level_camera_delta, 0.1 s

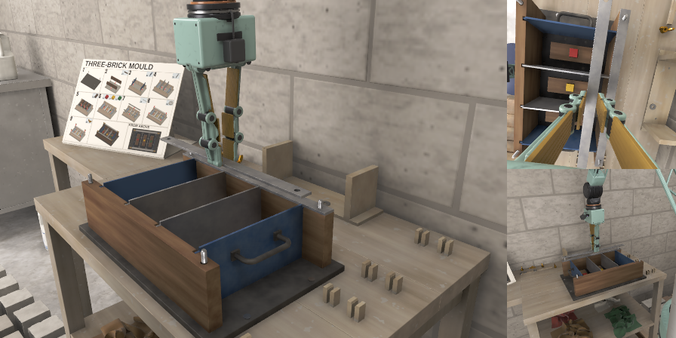R -63 265 802, 2 100 1, 75 -2 66, 23. Base. Camera 448, -1 35 94, 100 2 0

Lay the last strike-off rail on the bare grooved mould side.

R458496461498500502491 B500500500
